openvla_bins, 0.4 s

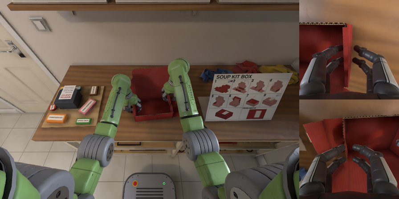R 120 -17 767, -2 46 89, -100 8 -6, 16, tips 19 -16 147, 18 16 146, -18 16 146, -18 -16 147. L -98 59 815, 15 55 82, -98 17 6, 23, tips 18 18 146, 18 -20 146, -18 -20 146, -18 17 146. Base. Head 0 55. Camera 747, 0 -57 -82

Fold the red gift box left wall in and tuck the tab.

128 128 128 128 128 128 33 128 128 128 128 128 128 128 128 128 128 128 128 129 123 128 126 110 140 49 128 128 128 128 128 128 128 128 128 128 128 128 128 128 128 128 128
